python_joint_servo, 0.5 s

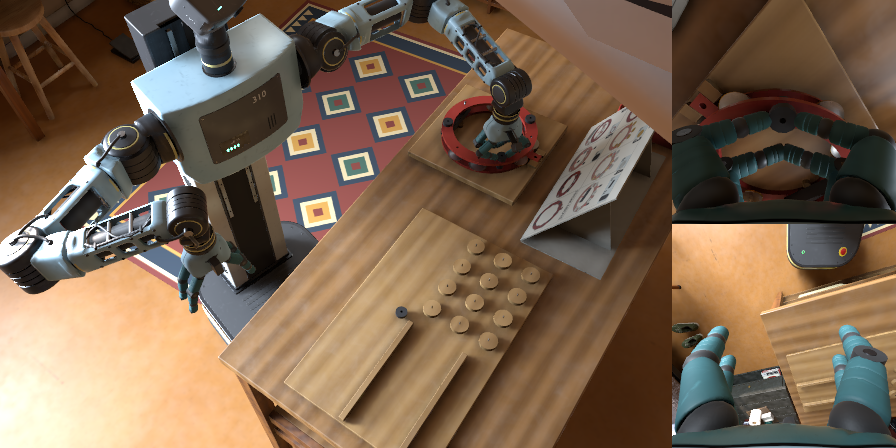R joints 89 72 -69 133 103 -104 -28, 355 -240 214, 0 0 -100, 0 100 0, 112, tips 19 -66 131, 19 66 131, -19 66 131, -19 -66 131. L joints 17 93 -32 97 90 -75 70, 402 509 51, 0 0 -100, -44 -90 0, 18, tips 19 16 107, 19 -18 108, -19 -5 107, -19 5 107. Torso joints 639. Base. Camera 1030 -386 1248, -49 32 -81, 62 78 -7
right.servo_j([1.546, 1.254, -1.205, 2.319, 1.792, -1.820, -0.481])
right.gripper.move(0.112)
right.move_thumb(0.019, -0.066, 0.131)
right.move_index(0.019, 0.066, 0.131)
right.move_middle(-0.019, 0.066, 0.131)
right.move_ring(-0.019, -0.066, 0.131)
left.servo_j([0.298, 1.618, -0.551, 1.700, 1.577, -1.303, 1.223])
left.gripper.move(0.018)
left.move_thumb(0.019, 0.016, 0.107)
left.move_index(0.019, -0.018, 0.108)
left.move_middle(-0.019, -0.005, 0.107)
left.move_ring(-0.019, 0.005, 0.107)
torso.move(0.639)
base.move(0.000, 0.000, 0.000)

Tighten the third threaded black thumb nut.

right.servo_j([1.545, 1.256, -1.205, 2.320, 1.791, -1.819, -0.481])
left.servo_j([0.410, 1.505, -0.574, 1.597, 1.505, -1.392, -0.024])
left.gripper.move(0.004)
left.move_thumb(0.019, 0.005, 0.099)
left.move_index(0.019, -0.001, 0.094)
left.move_middle(-0.019, 0.010, 0.093)
left.move_ring(-0.019, -0.010, 0.093)
